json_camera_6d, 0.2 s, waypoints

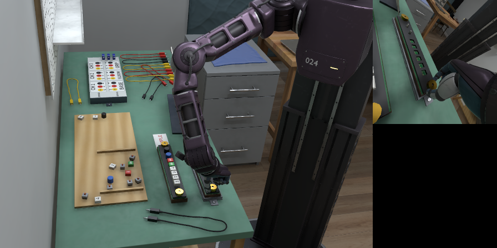R 80 192 1286, -7 84 54, 67 -37 65, 12, tips 13 23 104, 13 58 105, 6 37 62, -8 33 55, -18 33 50. Base. Camera 896, 7 -84 -54
{"arm": {"position": [0.080, 0.192, 1.286], "rotation": [-0.743, -0.408, 0.531, 0.666, -0.367, 0.650], "gripper": 0.012, "thumb": [0.013, 0.023, 0.104], "index": [0.013, 0.058, 0.105], "middle": [0.006, 0.037, 0.062], "ring": [-0.008, 0.033, 0.055], "little": [-0.018, 0.033, 0.050]}, "base": [0.000, 0.000, 0.000]}

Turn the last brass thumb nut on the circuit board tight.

{"arm": {"position": [0.080, 0.192, 1.287], "rotation": [-0.567, -0.481, 0.669, 0.821, -0.262, 0.507], "gripper": 0.009, "thumb": [0.013, 0.027, 0.104], "index": [0.013, 0.059, 0.105], "middle": [0.006, 0.037, 0.062], "ring": [-0.008, 0.033, 0.055], "little": [-0.018, 0.033, 0.049]}, "base": [0.000, 0.000, 0.000]}
